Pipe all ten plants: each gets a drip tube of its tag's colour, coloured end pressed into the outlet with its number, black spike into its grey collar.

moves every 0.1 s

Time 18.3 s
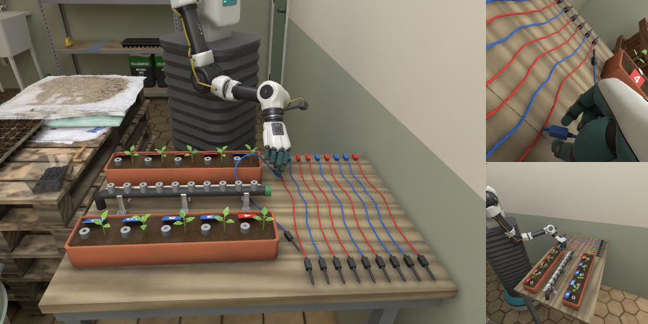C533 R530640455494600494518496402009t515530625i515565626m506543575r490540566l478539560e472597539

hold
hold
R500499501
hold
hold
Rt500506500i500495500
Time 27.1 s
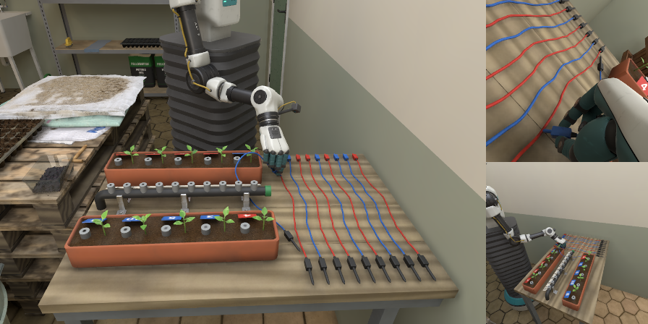C533 R529642455496599491528492404000t513536624i516557625m507544570r490540561l479540556e468598540

R502494501m500500497r500500497l500500498
R504489500
R508484499t506531485m500500497r500501497l500501498
R511481499
R512481500m500500497l500501498
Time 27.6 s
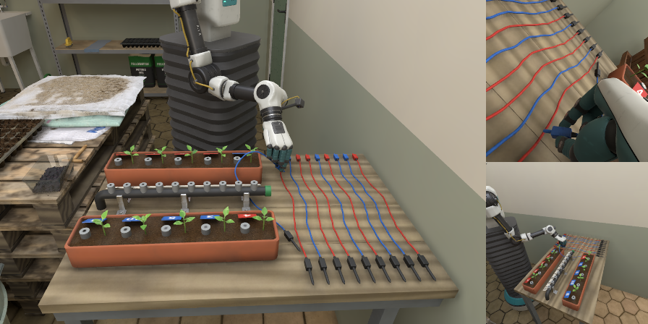C533 R532637454496599490528492404000t513536623i516557625m507544566r490541558l479540553e471597539

R510484500
R506490500m500501498r499501499l500501499
hold
R500498501
Rr500502499
hold
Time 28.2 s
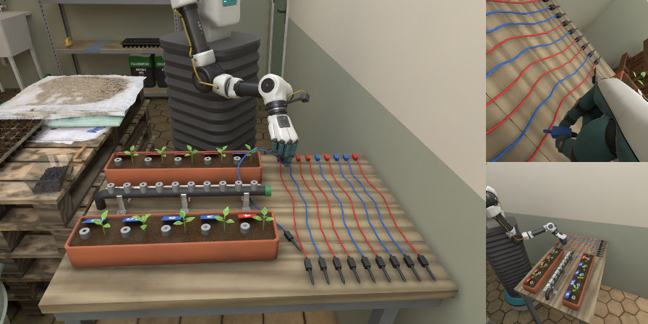C533 R535633454496599491528492404000t513536623i516557625m507545563r490543556l478541551e474596539

R502496501
R505493501499500501500
R511487500499500503500
R516482499500501504500
R522476498500501505500
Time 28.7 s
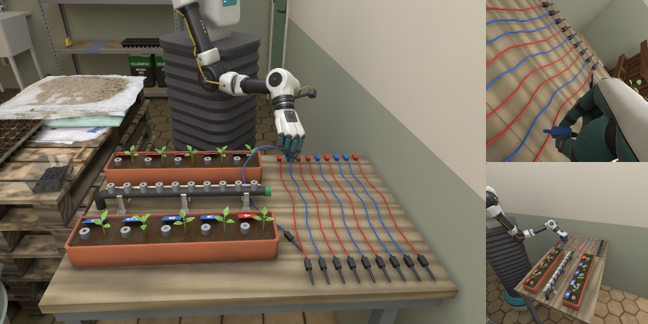C533 R540628454492599490528493404000t513536623i516557625m507545563r490543556l478541551e479594538

R525473497499501505500
R526471497499501506500
R526471498499502506500
R526470498499502506500
R526470498499501506500
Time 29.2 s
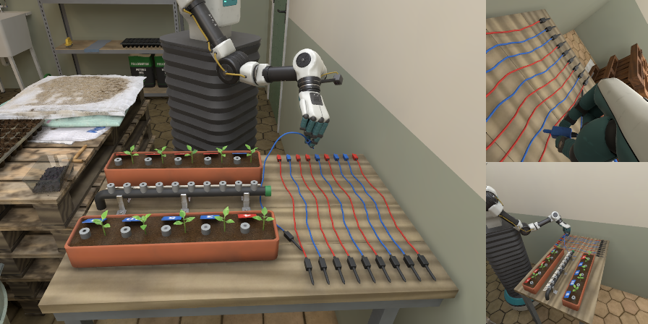C533 R553614452481598489526494404000t513536623i516557625m507545563r490543556l478541551e496586534

R523469497499501506500
R519469498499502507500
R513467498499502508500
R507466498499502509500
R503465498499503510500
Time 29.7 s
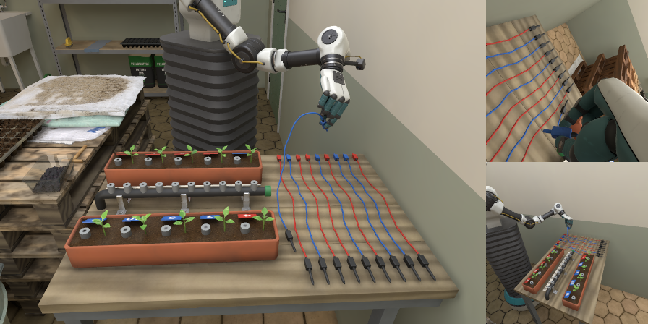C533 R560598450467594488524496403000t513536623i516557625m507545563r490543556l478541551e509574529

R501465498499503511500
R500465498499503511500
R500467498499502510500
R500473499499502508500
R499481500499501506500
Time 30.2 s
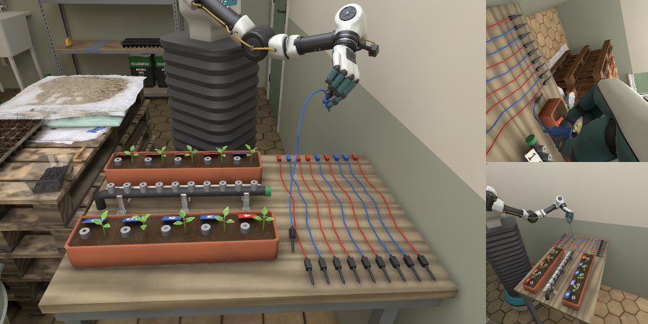C533 R559582448451587489520498402000t513536623i516557625m507545563r490543556l478541551e517563524

R499489501499501504500
hold
R500497502
hold
hold
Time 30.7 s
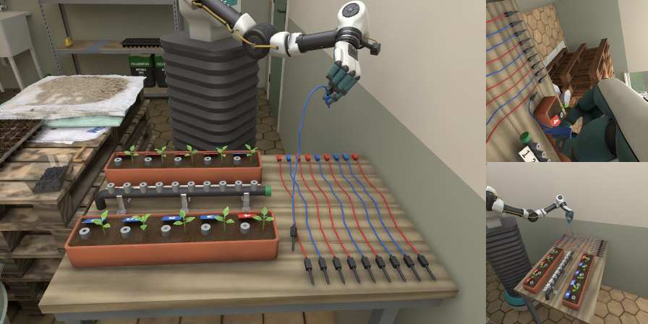C533 R559581448449585488519498402000t513536623i516557625m507545563r490543556l478541551e518561524

hold
hold
hold
R498495500
R496490498
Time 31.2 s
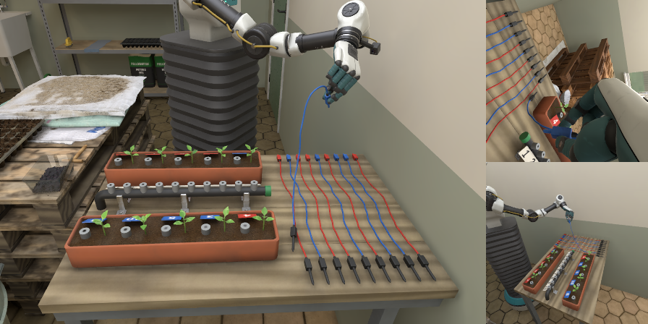C533 R559580448449585488519498402000t513536623i516557625m507545563r490543556l478541551e518561524

R490484492
R484481487499501501500
R476480481498501503500
R469482477498502504500
R462488473498503504500
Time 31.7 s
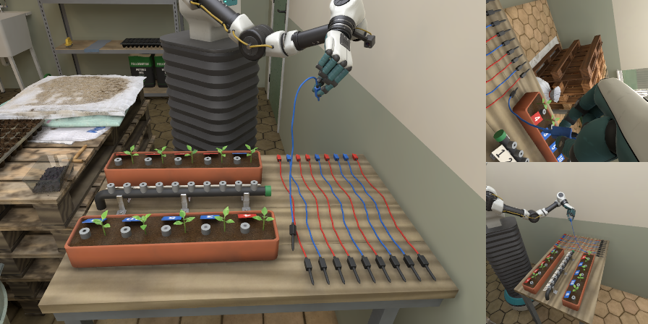C533 R548572438446583488517497402000t513536623i516557625m507545563r490543556l478541551e515561518

R459495473498503504500
R457504475498503505500
R457510477498503506500
R457516481499503506500
R459518486499503506500
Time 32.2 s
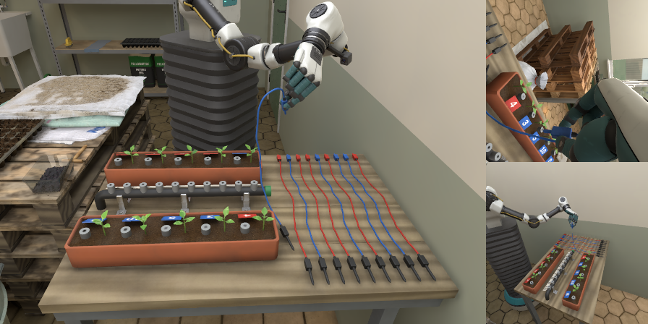C533 R525577425438577489512496401000t513536623i516557625m507545563r490543556l478541551e503567509

R463520493500503506500
R470518499500503506500
R480513504500502505500
R488508506500502503500
R495503505500501502500
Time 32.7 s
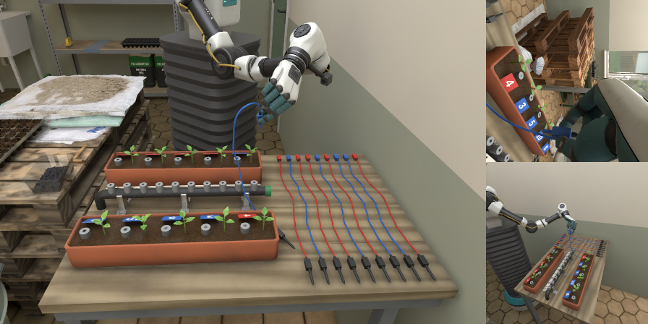C533 R513584425431572492508497400000t513536623i516557625m507545563r490543556l478541551e494574508

hold
hold
hold
hold
B500500499
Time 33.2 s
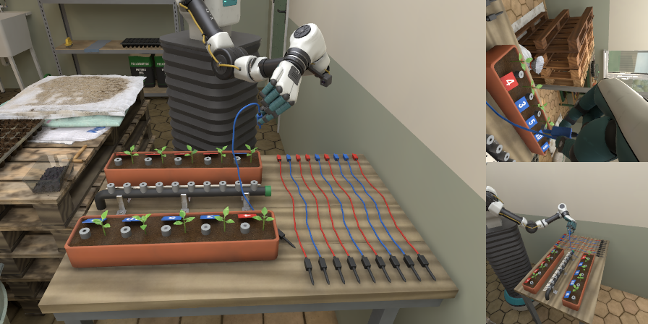C533 R513584425431572492509497400000t513536623i516557625m507545563r490543556l478541551e494575508

B502497491
B505492478
R499499500 B509487463
B512483450
R499500499501500499500 B515479440
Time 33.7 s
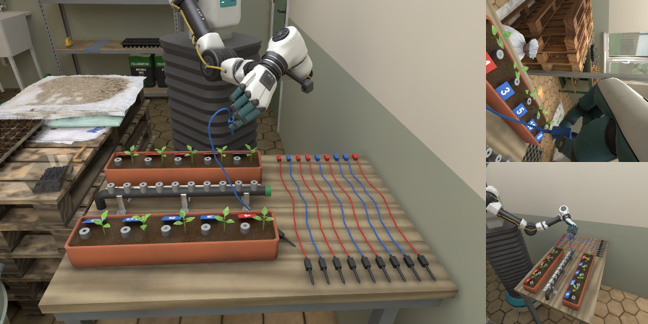C533 R493584415430572500497497400000t513536623i516557625m507545563r490543556l478541551e485574501

B516476431
R500497502500500500500 B517474425
B517473424
B517474426
R500498502 B516476431
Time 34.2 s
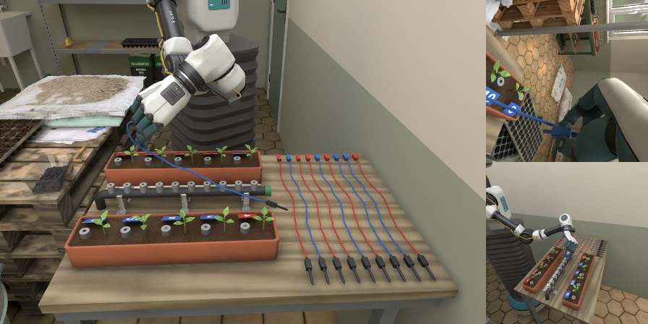C533 R443585401433572519470498405000t513536623i516557625m507545563r490543556l478541551e459575487

B514479439
B512482449
B509487461
B506492475
hold
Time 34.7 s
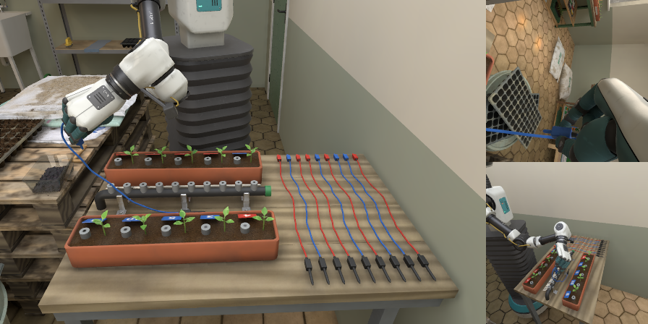C533 R415585400437572529456498410000t513536623i516557625m507545563r490543556l478541551e442575482

hold
B500500500
hold
hold
hold
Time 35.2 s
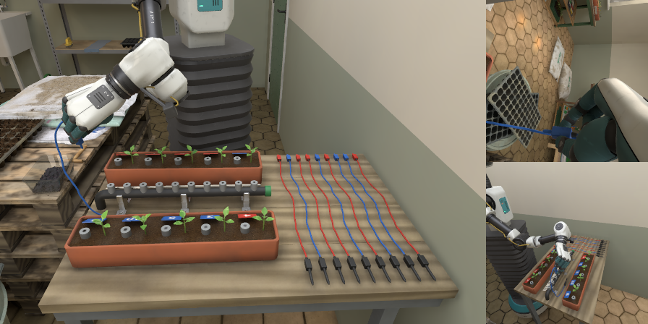C533 R415585400437572529456497410000t513536623i516557625m507545563r490543556l478541551e441574481

R503499504
R509499510500501500500
R517501517501501500500
R523503523502502500500
R526507528502503500500
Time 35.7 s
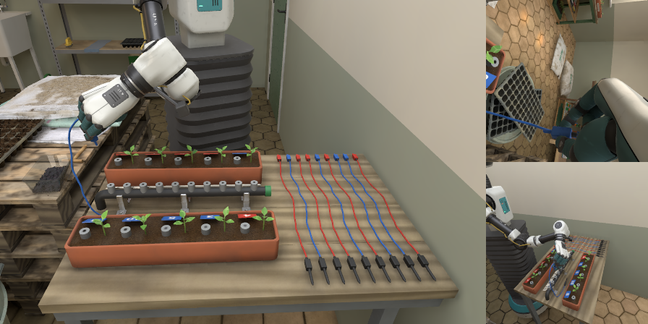C533 R422586407438572531454499411000t513536623i516557625m507545563r490543556l478541551e445577485

R526511531502503500500
R519517530503503501500
R509522528503503502500
R497528522503503503500
R488533515502502504500
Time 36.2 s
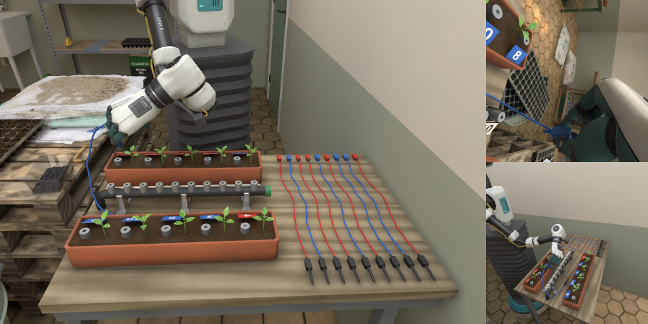C533 R427598420437568537450501413000t513536623i516557625m507545563r490543556l478541551e449584495

R483538509502500504500
R483539504501498503500
R487537501500497502500
R491533500499497502500
R495525500
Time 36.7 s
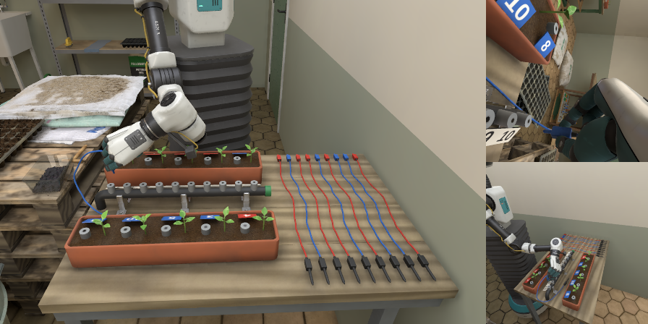C533 R420617421432565536453500412000t513536623i516557625m507545563r490543556l478541551e443589501

R498517501
R499509501
R500505501
hold
hold
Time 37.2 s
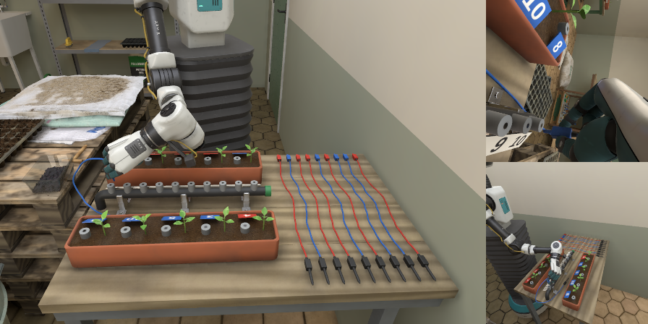C533 R419621421432565535453499412000t513536623i516557625m507545563r490543556l478541551e442590502

hold
hold
hold
hold
R499499501497500501500
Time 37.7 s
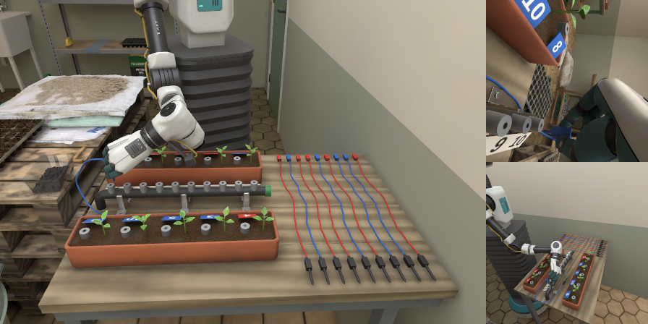C533 R419621421432565535453499412000t513536623i516557625m507545563r490543556l478541551e442590502

R497499501494499503500
R495499501492500504500
R495498501492500504500
R497499501495500503500
hold
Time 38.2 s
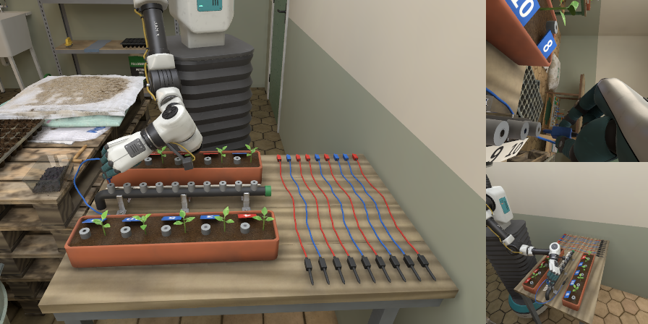C533 R417622421429564528454487412000t513536623i516557625m507545563r490543556l478541551e441591505

hold
hold
R501500501499500501500
R501503501498500503500
R501505501
R501505501
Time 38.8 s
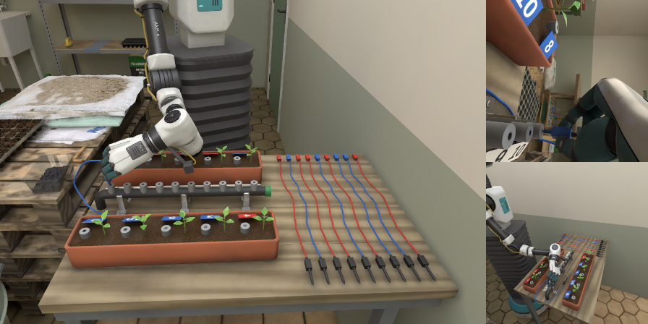C533 R417623420427563527454484412000t513536623i516557625m507545563r490543556l478541551e441591505

hold
hold
hold
hold
R500502503500497500500
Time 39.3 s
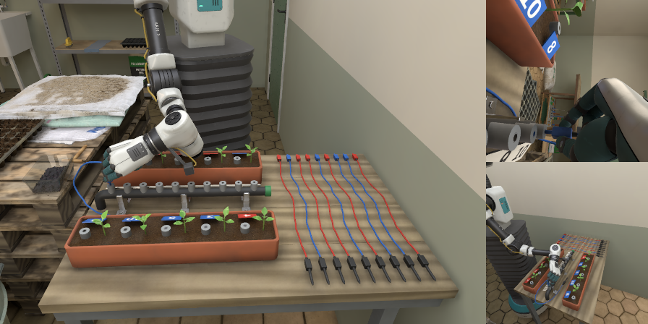C533 R417624420427563526455484412000t512536623i516557626m507545563r490543556l478541551e441591505

R500504504500494500500
R500506505500492500500t508531486i507467482
R500508505500491500500
R500508505501492500500
R500507505501492500500
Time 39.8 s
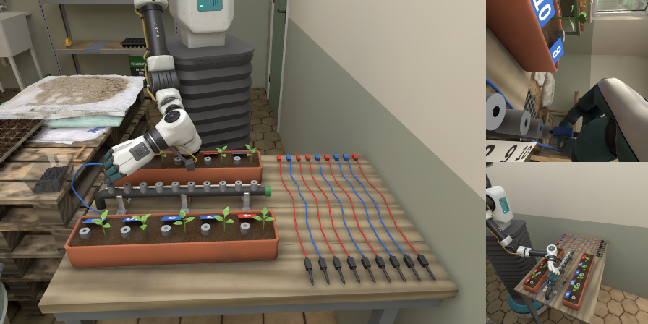C533 R417626421424563516467483407000t511537623i516557626m507545563r490543556l478541551e439594511

hold
hold
hold
R500502502500500498500t507523491i505473488
R500498502499499496500t502508498i501491497
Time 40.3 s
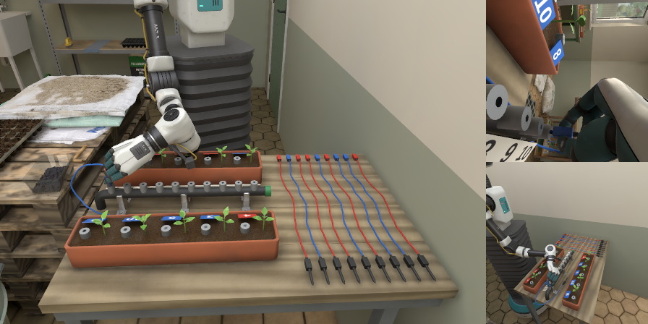C533 R417626421424564512470483406000t511537623i516558626m507545563r490543556l478541551e438595513

R499497502499498490500t500499500i500501500
R498497502499496483500t500497500i500503500
R496496502499495477500t500496500i500504500
R495494502498494474500
R495491502498493472500m500500501
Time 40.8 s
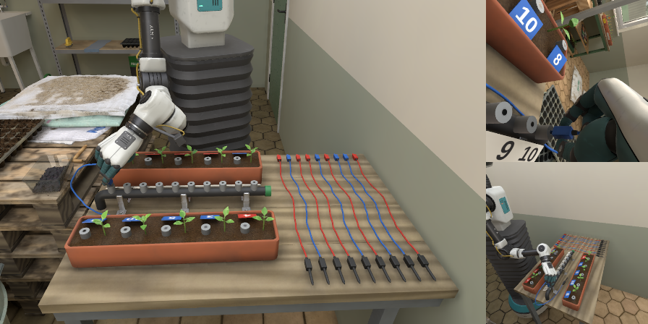C533 R416625421451587506473491404006t511532623i516562626m507545563r490543556l478541551e429597518

R496489502498493471500t502499500m500501504r500500503l500499504
R496487502498494472500t503499500m500500505r500498506l500499503
R497487501498494474500t503499501m500499504r500496505l501498506
R497488501499494477500t502499501m500497505r500498505
R498491501499495481500i500500499m500498505r500501503l500500503
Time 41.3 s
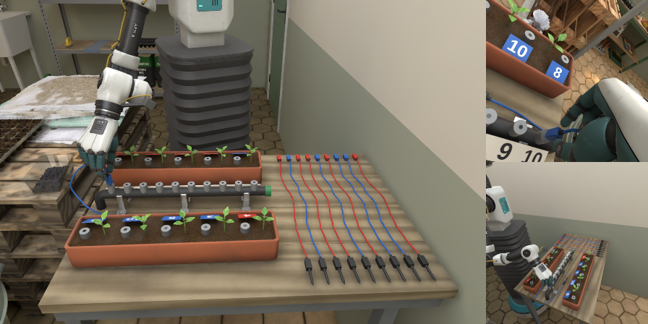C533 R415620421493600500482499402007t514531624i516563626m507543570r490540563l479539557e401592520

R500494501500498489500t501500500r500501503l500500502
Rr500500502l500500502
R502498500500500499500m499501502
Rr500499501
hold
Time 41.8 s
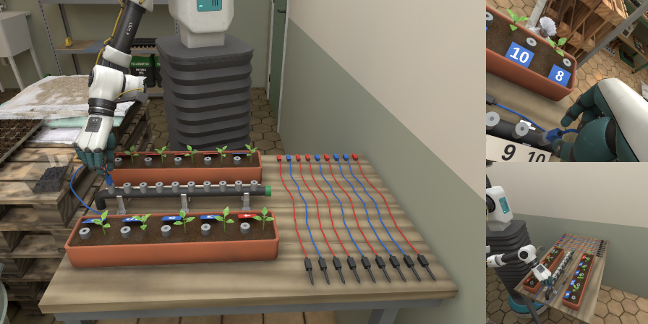C533 R416620421500600500483500401007t515531624i516563625m506543574r490540565l478539559e393589520

Rr500500501
hold
R501499500
R501500500
hold
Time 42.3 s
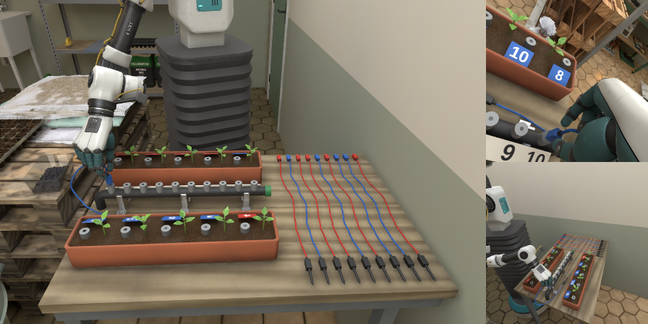C533 R415620421500600500483500401007t515531624i516563625m506544574r490540566l478539560e393589520

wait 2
R501498500t500504500i500496500
R501497500
Rt500504500i500496500
Rt500504500i500496500
R500499500t500502499i500498499
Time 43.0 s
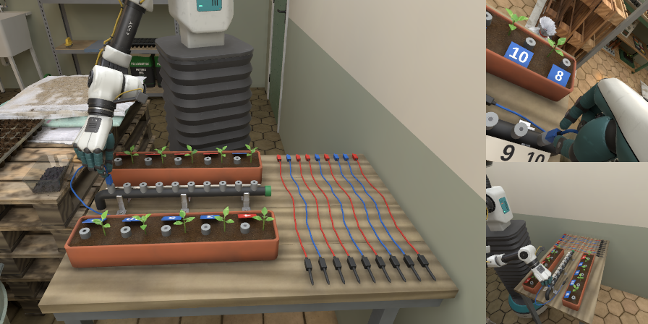C533 R415620421500600500483500401001t515536624i516559625m506544574r490540566l478539560e393589520

R500500501t502512496i502488496m500500498r500500498l501500499
R501502501t501505499i501495499m501500500r500500499l501500500
R502503501t502515495i503485495m500500498r500500498l500500498
R502505501t503526488i505476488m500500497r500500497l500500497
R501508502t503530485i505472484
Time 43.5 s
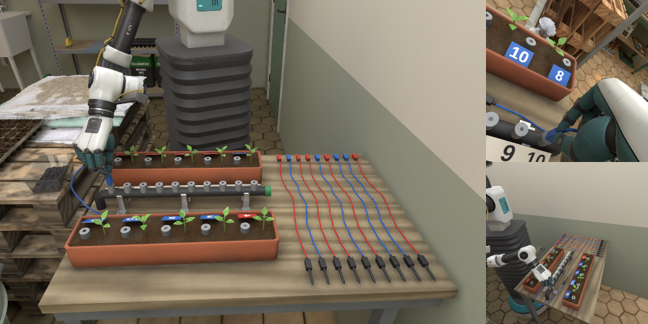C533 R416620421500600499483499401000t516539624i517554624m506544572r490540564l479539558e393589520

R501511502t503530485m500500497r500500497l501501498
R500514503m500500497r500500497l501501498
R500516504m500500497l501501498
R499519504i506473485m500500497r500500497l500500498
R499519504t502528487i505474486m500500497l500500498
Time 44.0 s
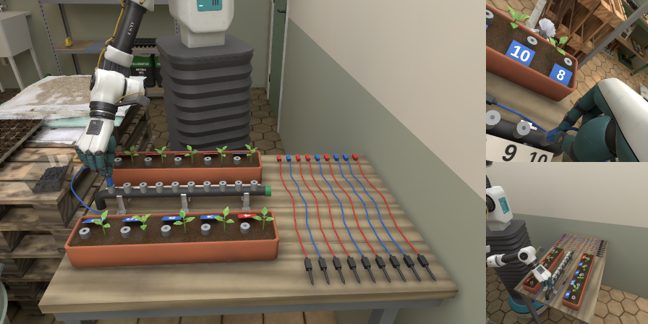C533 R416622421500600497484497401000t516540623i517553624m506544567r490540560l479540554e394589521

R500517504t502527487i505475487m500500497r500501497l500500498
R500518504m500500497l500501498
Rt502526488m500501498
Ri505476488m500501498r499501499l500501499
hold
Rt502525488
R500516503t501517493i503484493m500500502r500500501l500500501
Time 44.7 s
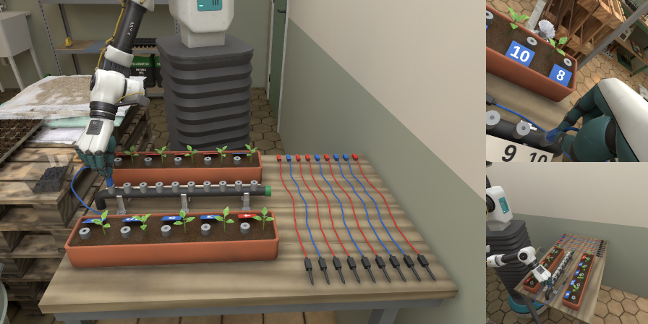C533 R416622421500600497484497401000t516540623i517554624m506545563r490542556l478542551e394590521

R500515503t500502499i501498499m500499503r500499504l501499504
R500512503502501500500t499492501i499509501m500499510r500499508l500499505
R501508502t499490501i499511501m500499505r500499507l500499504
R501502501501500500500t499489502i498512502m500500503
R501495501500500500500t499494501i497514503m500500502r500500502l500500502
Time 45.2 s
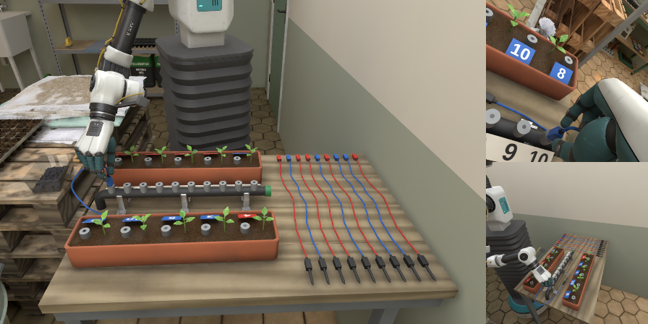C533 R415623421500600498483498401009t515529624i516564625m506544570r490540564l478540557e394590521

R502484500t500499500r500500502
R503476500499500500500i500499500m500500503
R506470499499500498500m500500502
R510469498499500496500m500500502l501499501
R518473494498499492500i500498500
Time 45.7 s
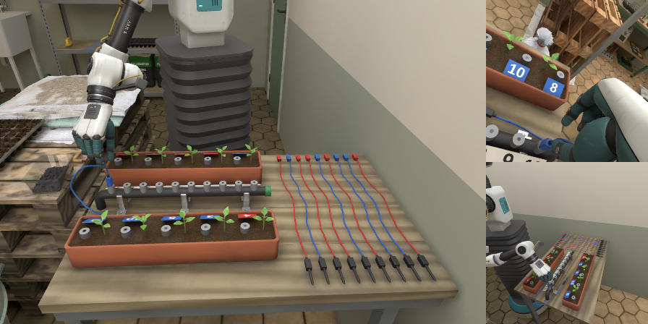C533 R418610420504600495483496402010t515530624i515565625m507544574r490540566l478540559e390587518

R527482491498498488500
R536490488499498485500l500499501
R542496486499497483500
R545499485498497482500
R544500486498497483500
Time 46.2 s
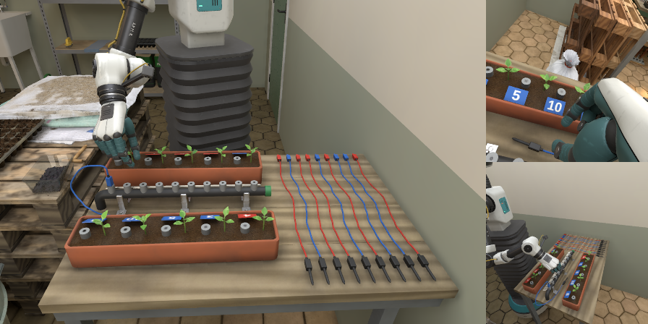C533 R439607414532594494487498401009t515530624i515564625m507544574r490540566l478539560e400590513

R541504487497496483500
R537509488497496483500
R528521491498498484500
R520530494499499486500
R511538497499500488500
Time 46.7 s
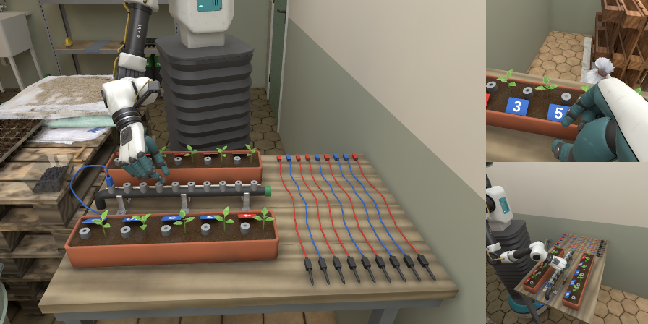C533 R455616408557582493491498400009t515530624i515564625m507544574r490540566l478539560e410593513

R504537499500500490500
R500530501500501494500
R500518501500501496500
R501508501
hold
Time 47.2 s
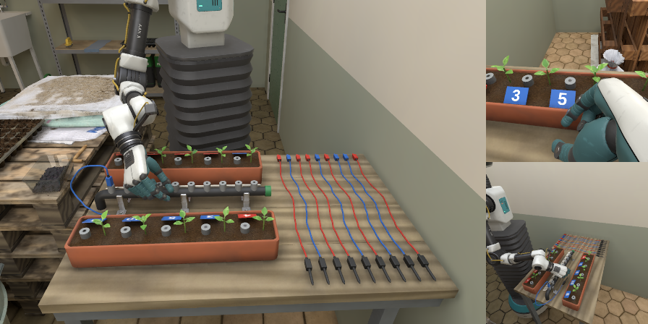C533 R456628408564576493490500400009t515530624i515564625m507544574r490540566l478539560e410594515

hold
hold
hold
R501498501
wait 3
R501493501500499500500
R501485501
R500472500500497500500
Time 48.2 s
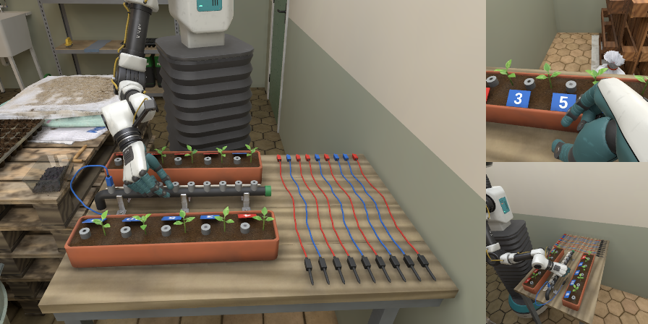C533 R456624408564576494491500400009t515530624i515564625m507544574r490540566l478539560e410593515

R499463500500496499500
R494460499501495500500
R487464499502495502500
R478473499503494504500
R471484499503493506500
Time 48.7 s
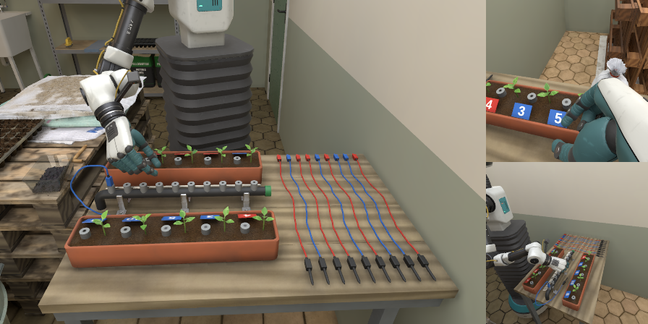C533 R449608408562579502500503400009t515530624i515564625m507544574r490540566l478539560e398587508

R466495499503493507500
R466503498503493507500
R472515499503493506500
R481525499502494504500
R490534500502496502500
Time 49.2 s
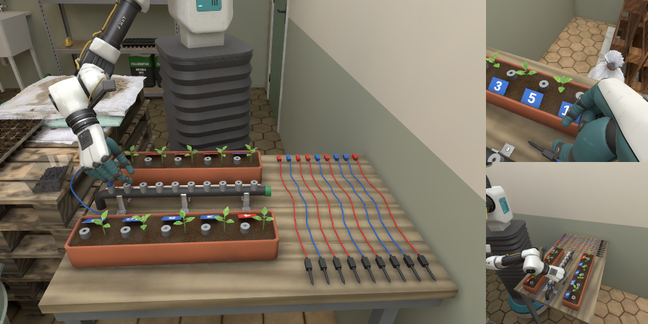C533 R434615407553584513512508401009t515530624i515564625m507544574r490540566l478539560e388579504

R496536501501497500500
R499529501
R500518501
R501507501500500500500
hold
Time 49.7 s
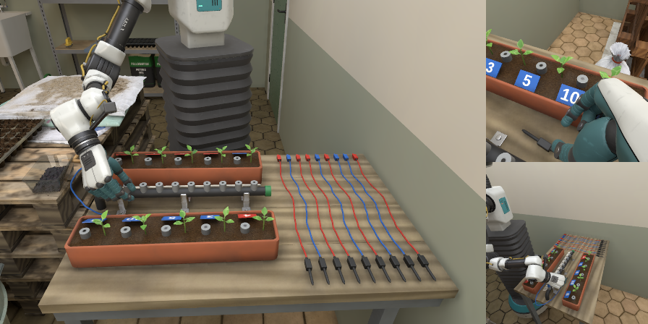C533 R433626407553583515514509401009t515530624i515564625m507544574r490540566l478539560e392582504

hold
hold
R501493501501502503500t500497500i500504500
R501486501502504505500
R502474500504508509500t500497500i500503500
R503466500505512512500
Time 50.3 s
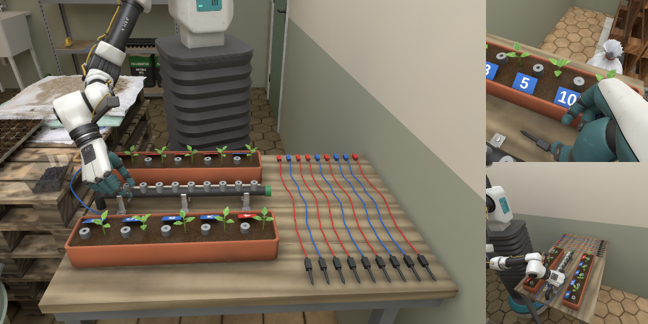C533 R433622407548586514507512401014t515527624i515567625m507544574r490540566l478539560e393582504

R505461500505515514500
R507463501506516515500
R511471501505516514500
R514482501505515512500
R517494501504514511500
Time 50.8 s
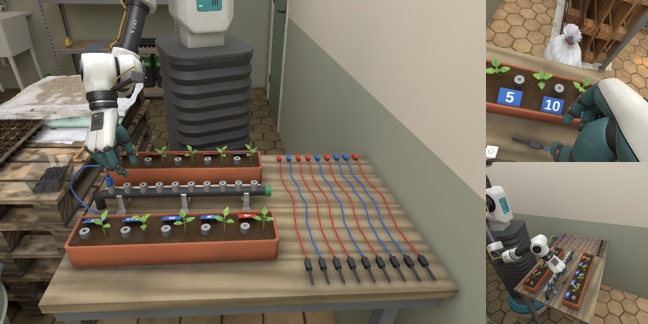C533 R436607407530595511476519405014t515526624i515567625m507544574r490540566l478539560e410586498

R518504501504514511500
R516517501505515513500
R512526501506516515500
R508535502506517516500
R505540501506517515500
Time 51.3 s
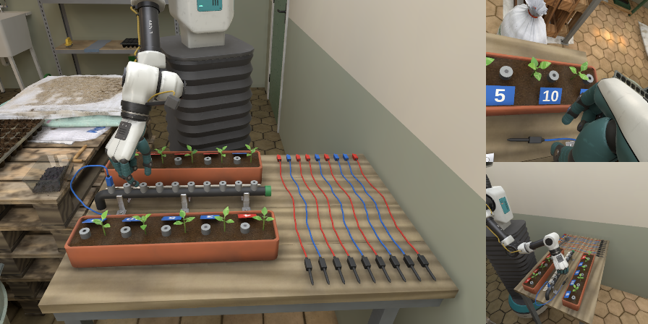C533 R442616407511598514447518417014t515526624i515567625m507544574r490540566l478539560e435588497

R503541501505514513500
R501537501503509510500
R500530502501505506500
R501523502
R501514501
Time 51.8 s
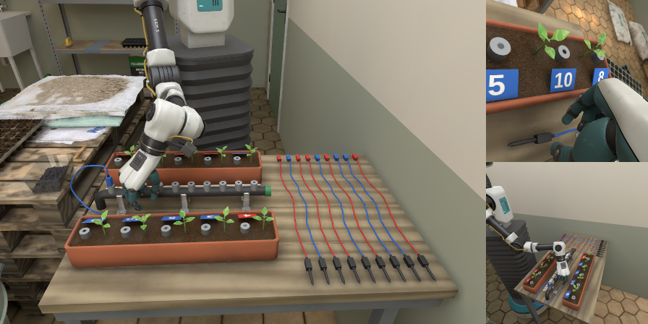C533 R442635407499598518432513428014t515526624i515567625m507544574r490540566l478539560e443586496

R500509501
R500503501
hold
hold
R501503502
